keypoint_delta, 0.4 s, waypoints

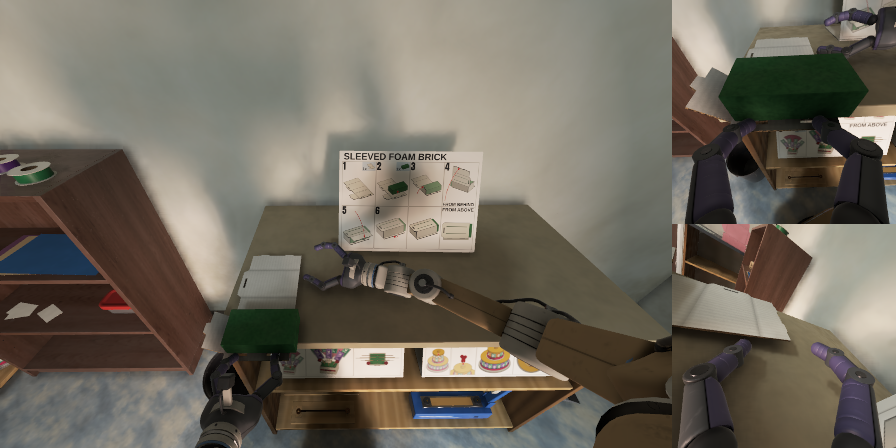R -60 509 481, -91 13 40, 30 -45 84, 70, tips 0 -47 146, 0 40 146. L -169 537 232, -1 41 91, 100 0 1, 66, tips 0 41 146, 0 -41 147. Base. Camera 548, 0 62 79, 100 0 0

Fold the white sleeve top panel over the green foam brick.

R484501501501498502495494491t500506500i500501500 L501504500493501501502501500i500501500
